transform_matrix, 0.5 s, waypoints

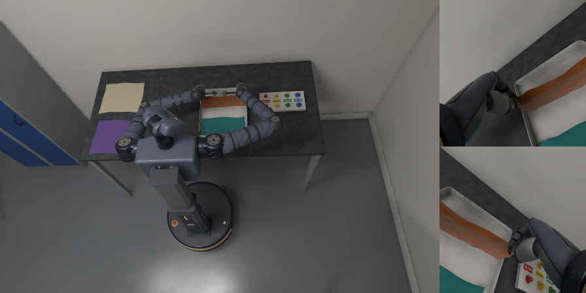R 568 -354 147, 11 0 -99, 99 -1 11, 0, tips 15 41 123, 17 55 123, 6 45 63, -11 43 56, -22 42 51. L 572 -119 147, 10 0 -99, -99 -2 -10, 0, tips 15 -38 125, 17 -52 126, 7 -45 63, -10 -43 56, -22 -42 50. Base. Camera -626 -380 1734, 46 9 -88, 1 -100 -9
right matrix: 0.011 0.994 0.108 0.568 1.000 -0.011 -0.003 -0.354 -0.002 0.108 -0.994 0.147; gripper: 0.000; thumb: 0.015 0.041 0.123; index: 0.017 0.055 0.123; middle: 0.006 0.045 0.063; ring: -0.011 0.043 0.056; little: -0.022 0.042 0.051
left matrix: 0.023 -0.994 0.104 0.572 -1.000 -0.022 0.004 -0.119 -0.002 -0.104 -0.995 0.147; gripper: 0.000; thumb: 0.015 -0.038 0.125; index: 0.017 -0.052 0.126; middle: 0.007 -0.045 0.063; ring: -0.010 -0.043 0.056; little: -0.022 -0.042 0.050
base: 0.000 0.000 0.000

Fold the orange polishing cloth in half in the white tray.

right matrix: 0.012 0.993 0.117 0.609 1.000 -0.012 -0.004 -0.355 -0.002 0.117 -0.993 0.112; thumb: 0.017 0.057 0.116; index: 0.019 0.039 0.117; little: -0.021 0.041 0.051
left matrix: 0.023 -0.993 0.116 0.614 -1.000 -0.022 0.006 -0.119 -0.003 -0.116 -0.993 0.112; thumb: 0.017 -0.056 0.118; index: 0.019 -0.036 0.120; ring: -0.011 -0.043 0.055
